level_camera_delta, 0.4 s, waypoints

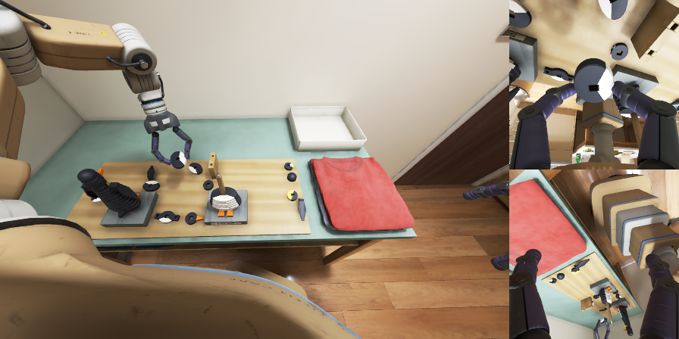R 406 293 108, -28 96 -1, -50 -15 -85, 126, tips 0 -74 146, 0 74 147. L -254 418 373, 16 92 -35, 91 0 42, 42, tips 0 29 145, 0 -29 146. Base. Head 20 52. Camera 1358, 0 79 61, 100 0 0

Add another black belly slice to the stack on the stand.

R501500500500500500500 L547455469499582501485t500467487i500543480 B500500500 E499500
